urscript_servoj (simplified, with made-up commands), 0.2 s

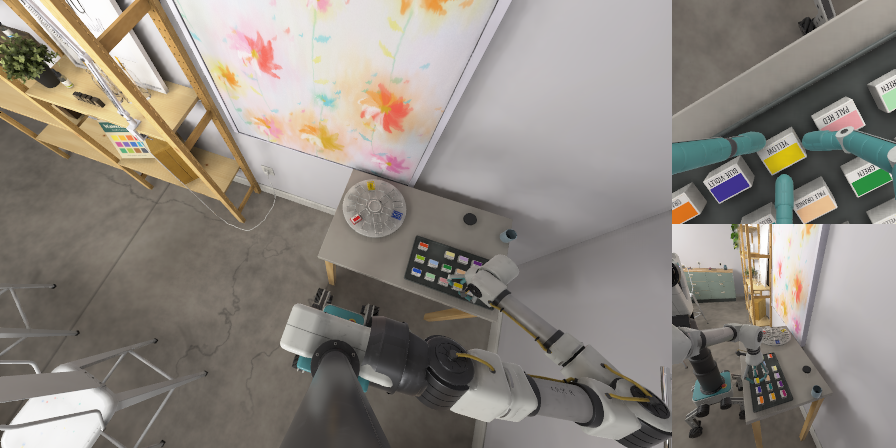R joints 55 87 -91 133 62 -66 25, 336 -395 34, 0 0 -100, 89 46 0, 35, tips 0 -24 199, 21 12 199, -20 12 199. Torso joints 429. Base. Camera 33 6 1129, 34 12 -93, 31 -95 -1
servoj([0.9680, 1.5132, -1.5966, 2.3217, 1.0776, -1.1486, 0.4425])
rq_move(204)
set_thumb([0.000, -0.024, 0.199])
set_index([0.021, 0.012, 0.199])
set_middle([-0.020, 0.012, 0.199])
set_torso([0.429])
set_base([0.000, 0.000, 0.0000])

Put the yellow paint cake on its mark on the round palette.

servoj([0.9562, 1.5045, -1.6034, 2.3098, 1.0619, -1.1354, 0.4464])
rq_move(203)
set_index([0.020, 0.012, 0.199])
set_middle([-0.021, 0.012, 0.199])
set_base([0.000, 0.000, -0.0002])
